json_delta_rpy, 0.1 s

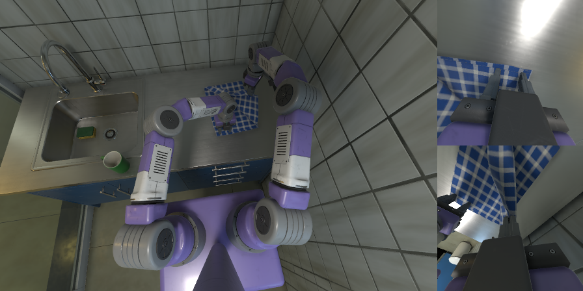R 606 -248 155, 0 0 -100, 76 -65 0, 2. L 495 -108 16, 0 0 -100, -6 100 0, 41. Camera 29 -9 885, 40 -6 -91, -15 -99 0

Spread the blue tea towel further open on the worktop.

{"right": {"grip": 0.03}, "left": {"grip": 0.37}}
